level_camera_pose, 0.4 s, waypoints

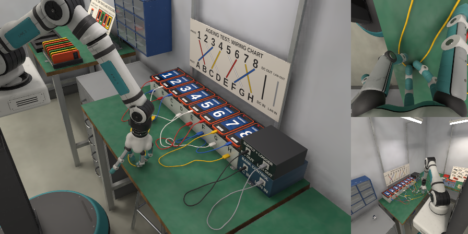R -159 844 933, -15 98 9, 85 18 -49, 17, tips 0 -17 147, 109 -35 133, 11 12 146, -10 12 146, -109 -36 133. Base. Camera 861, -1 57 82, 100 1 0
R460711483485598509585518451017t500500500i500500500m500500500r500500500l500500500 B500500500

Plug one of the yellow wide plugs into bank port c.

R460711483485598509584518449024i504499496m500503500r495508504l497499497
